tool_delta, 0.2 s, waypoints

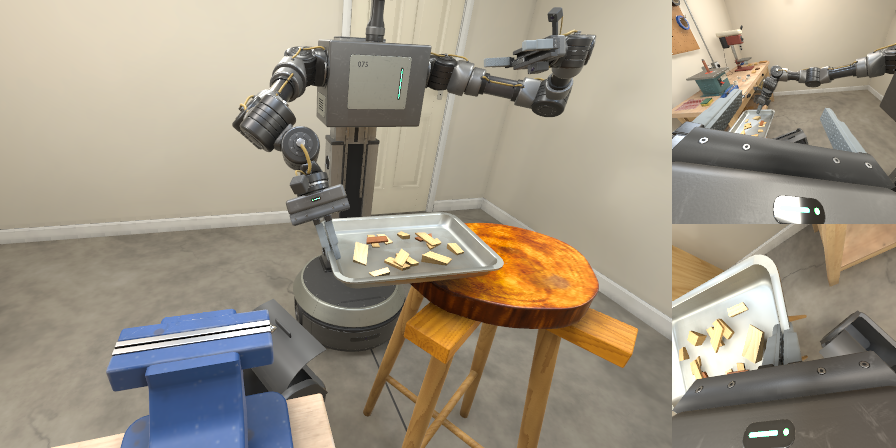R 12 354 548, 34 82 -46, -94 29 -17, 3. L 412 5 919, -94 7 -34, -30 34 89, 110. Camera 1264, 2 47 88, 100 -5 0

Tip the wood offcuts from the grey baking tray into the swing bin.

R500558484499501504498 L500500499
